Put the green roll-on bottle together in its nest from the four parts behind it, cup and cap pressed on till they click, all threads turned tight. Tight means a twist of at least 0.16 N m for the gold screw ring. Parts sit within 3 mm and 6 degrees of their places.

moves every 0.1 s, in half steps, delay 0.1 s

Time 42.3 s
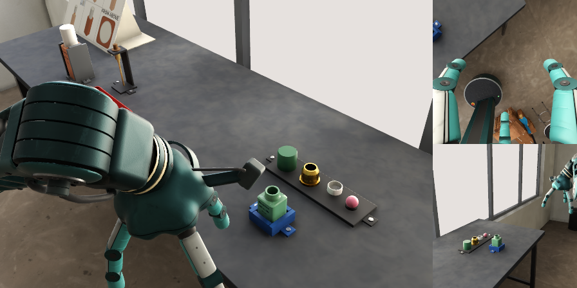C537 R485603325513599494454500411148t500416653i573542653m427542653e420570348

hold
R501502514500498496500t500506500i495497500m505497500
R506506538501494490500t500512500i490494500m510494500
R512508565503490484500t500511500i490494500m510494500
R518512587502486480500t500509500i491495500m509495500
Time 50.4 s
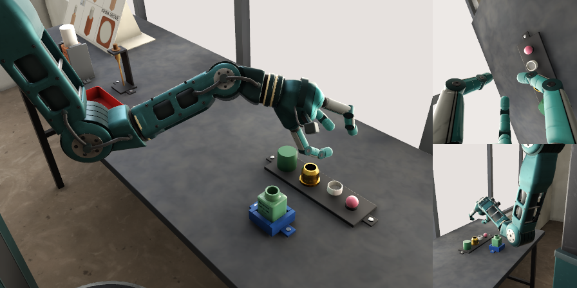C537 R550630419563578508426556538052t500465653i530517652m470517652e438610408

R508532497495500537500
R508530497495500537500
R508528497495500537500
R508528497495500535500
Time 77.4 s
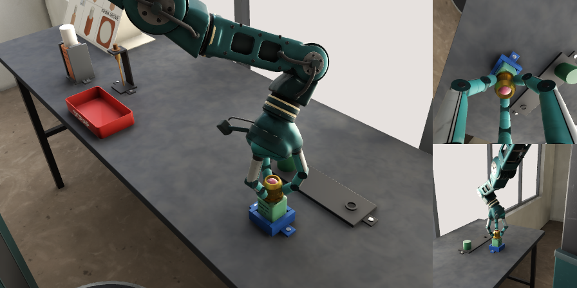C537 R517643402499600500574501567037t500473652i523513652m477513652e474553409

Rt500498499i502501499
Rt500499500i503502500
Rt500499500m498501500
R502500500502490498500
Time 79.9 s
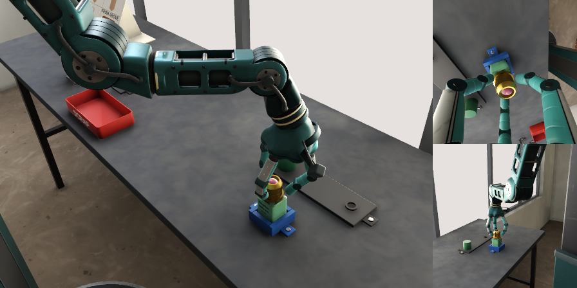C537 R518643402477597504404477517046t500469652i527516652m473516652e449571403

Ri496498500m504498500
R500500500500506500500t500503501i496498500m504498500
R500500500500512500500t500503501i496498500m504498500
R500500500500522500500t500504500i496498500m499500500
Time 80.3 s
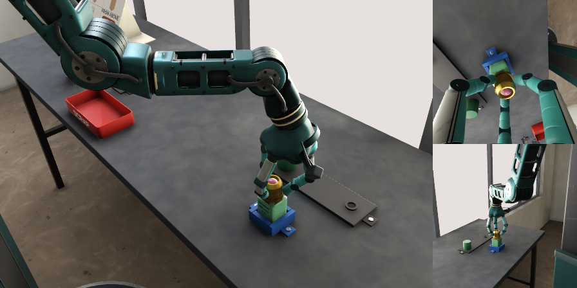C537 R518643402478597505405477521036t500473652i522513652m477513653e449571403

R500500498500544500500t500503499i497498499m504498499
R498502498500568500500t500508497i489494495m512493495
R498502498500586500500t500511495i485491492m517490492
R496500498500596500500
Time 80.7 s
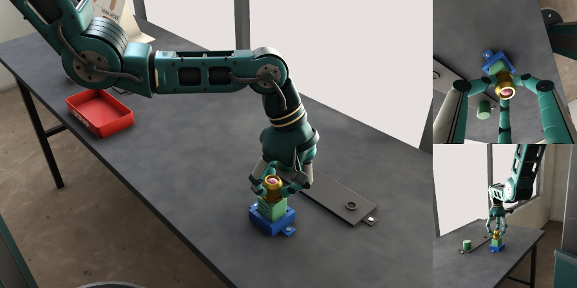C537 R518643402482597514421477556033t500475652i521512652m478513653e450571403

R496500498498600500500t500511495i485492493m516491492
R498500498498600502500t500513495i483491492m518490491
R498500498500600502500t500514494i481489490m520489490
R498500498500600500500t500515493i480489489m521488489
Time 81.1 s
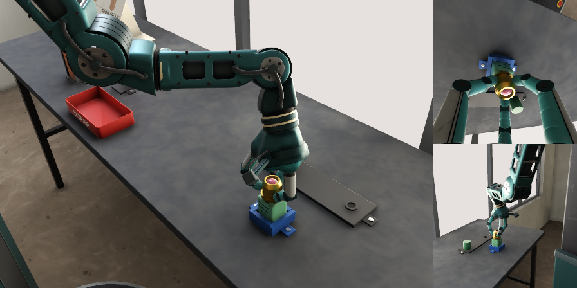C537 R517643402495597522481477595032t500476652i521512652m478513652e452569404

R496500500500602500500t500515494
R496500502500600500500t500514494
R498500502500600500500
R498500502500600502500
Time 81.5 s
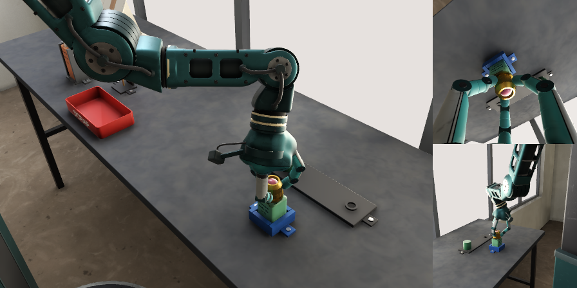C537 R517643402513597519552477582032t500476652i521512652m478513652e455568404

R498500502500600502500
R500500502500600500500
R500500502502600500500
R500500502502600500500
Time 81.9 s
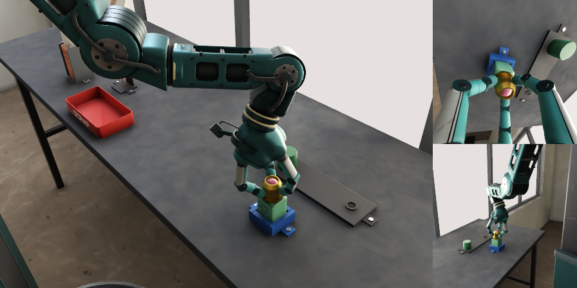C537 R517643402522597505594477524032t500476652i521512652m478513652e457567403

R500500502500602500500
R500500502500602500500
R502500502500600500500
R502500502500600500500
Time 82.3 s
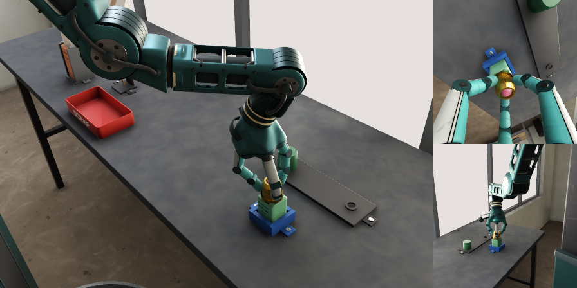C537 R517643403519597489585478452032t500476652i521512652m478513652e457567402

R502500500500600498500i480490490
R502500500500600498500
R504500500500602498500i480490490m521489489
R504500498500602498500i480490490m521489489
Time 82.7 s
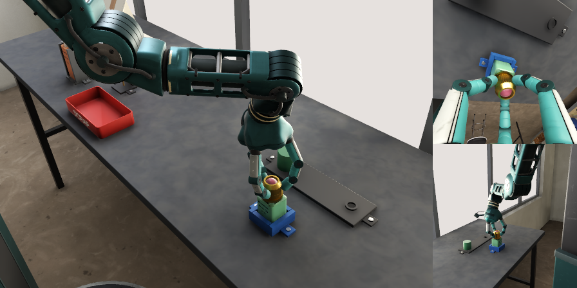C537 R517644403506597478529477407032t500476652i521512652m478513652e454568401

R504500498500600498500i480490490m521489489
R504500498500600498500i480490490m521489489
R502500496498600498500i480490490m521489489
R502500496498602498500i480490490m521489489
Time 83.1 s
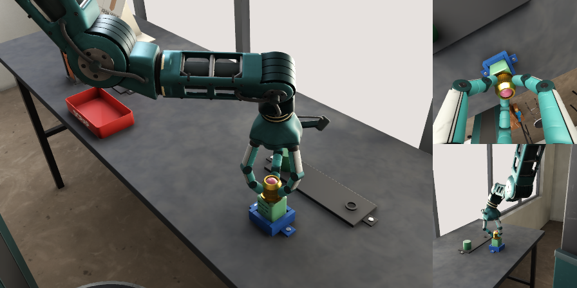C537 R518644403489597480456478413032t500476652i521512652m478513652e451570401

R502500496498602498500i480490490m521489489
R502500496498598500500i480490490m521489489
R502500496498582500500i480490490m521489489
R502500496498562498500i480490490m521489489
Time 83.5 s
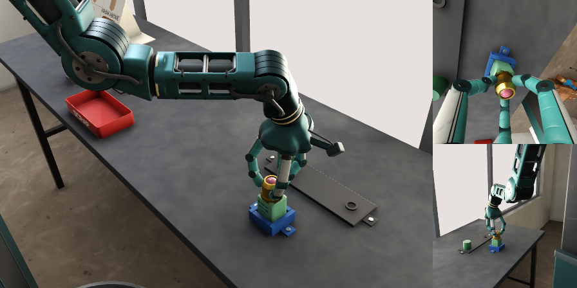C537 R518644403478597493409477465032t500476652i521512652m478513652e449571402

R500500498498534498500i480490490m521489489
Rt500512496i482492492m519490491
R500498500498502500500t500509497i485494494m516492493
Ri485494494m516492493
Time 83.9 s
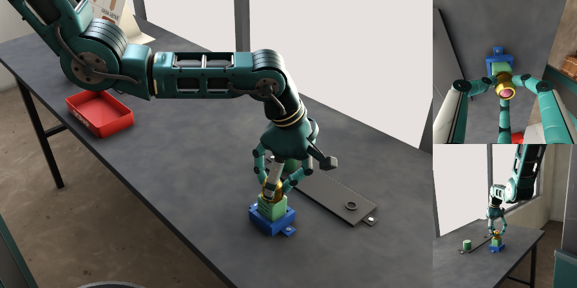C537 R518644402478597497404478486032t500476652i521512652m478513652e449571402

Ri485494493m516492493
Rt500507497i489495495m512494495
Rt500503499i496498499m504498499
Rt500499500i501500500m499500500
Rt500499500
Rt500498500i501501500m499501500
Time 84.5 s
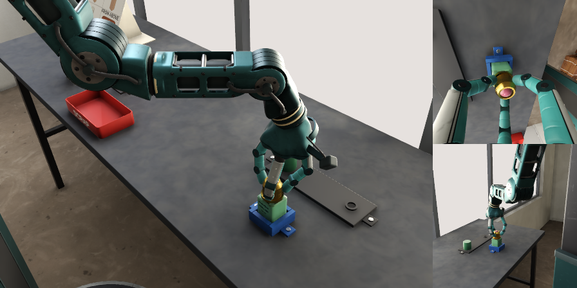C537 R518644402478597497404477486037t500473652i523513653m476514653e449571402

Rt500498500i502501500m498501500
Rt500495500i505503500m496502500
Rt500496500
hold
Rt500499500
